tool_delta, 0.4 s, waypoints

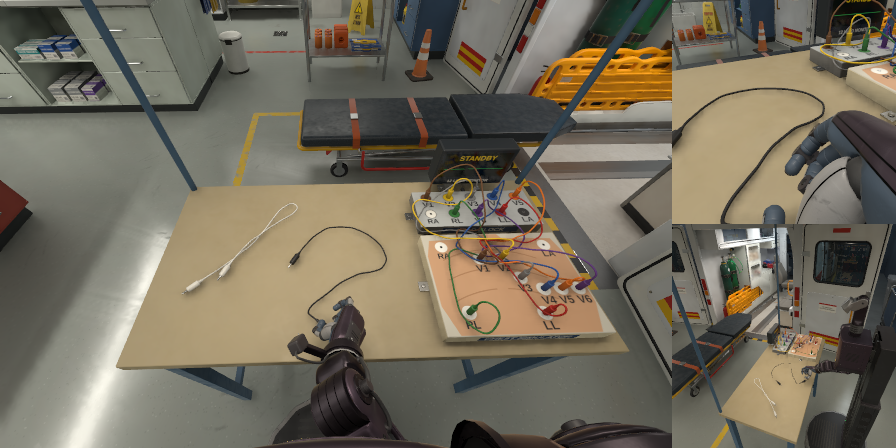R -18 534 190, -47 76 44, 67 -1 74, 15, tips 14 20 91, 14 59 91, 6 37 62, -8 34 55, -18 33 50. Base. Head -2 52. Camera 1436, 0 79 62, 100 0 0

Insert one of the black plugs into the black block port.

R566501422500500500501t500500500i500501501m500500500r500500499l500500500 B500500500
